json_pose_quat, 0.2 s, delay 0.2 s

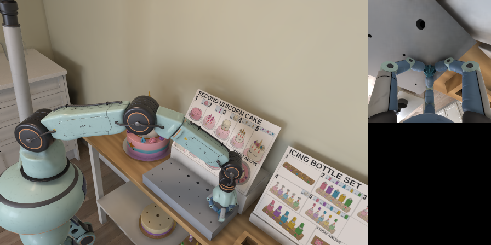R 551 -369 -1, 0 -1 -100, 43 -90 1, 23, tips 0 -20 133, 17 10 133, -17 10 133. Base. Camera 63 -872 845, 41 73 -54, 89 -44 8
{"arm": {"position": [0.551, -0.369, -0.001], "rotation": [0.004, 0.976, 0.220, -0.001], "gripper": 0.023, "thumb": [0.000, -0.020, 0.133], "index": [0.017, 0.010, 0.133], "middle": [-0.017, 0.010, 0.133]}, "base": [0.000, 0.000, 0.000]}

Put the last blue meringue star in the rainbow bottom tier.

{"arm": {"position": [0.550, -0.369, -0.004], "rotation": [0.003, 0.976, 0.220, -0.002], "gripper": 0.008, "thumb": [0.000, -0.018, 0.130], "index": [0.013, 0.008, 0.130], "middle": [-0.013, 0.007, 0.130]}}
